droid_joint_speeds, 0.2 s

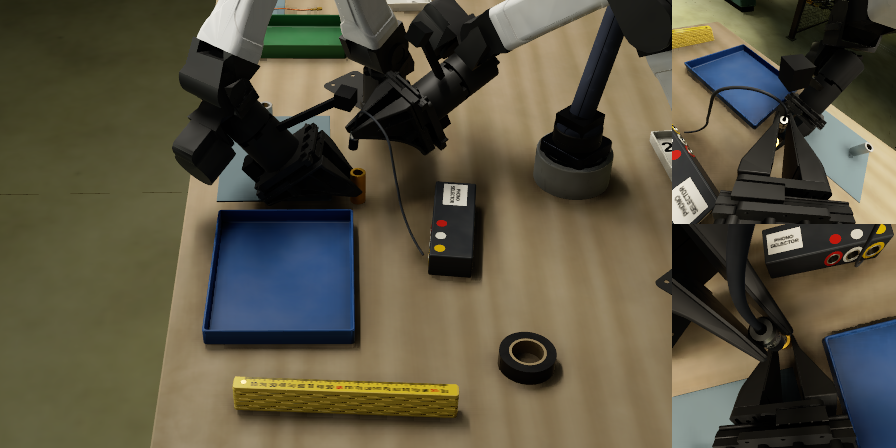R joints 8 23 118 66 59 46, 248 -158 26, -45 46 -76, 72 69 -1, 19. L joints 88 33 97 22 152 -115, 247 -154 115, 89 -18 -41, -16 -98 8, 11. Camera 1030 696 884, -52 -59 -62, -75 66 -1

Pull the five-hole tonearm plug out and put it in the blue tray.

[0.00, 0.00, 0.00, 0.00, 0.00, 0.00, 0.88, 0.00, 0.00, 0.00, 0.00, 0.00, 0.00, 0.91]
